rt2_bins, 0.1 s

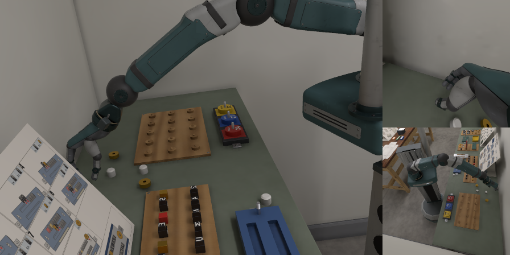R 283 738 39, -20 16 -97, 61 79 0, 34, tips 15 23 124, 21 71 125, 4 71 125. Base. Camera -568 743 508, 85 -30 -42, -38 -92 -11

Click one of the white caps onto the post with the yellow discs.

0 131 119 129 125 123 134 166 128 128 128 128 128 128 128 128 128 128 128 128
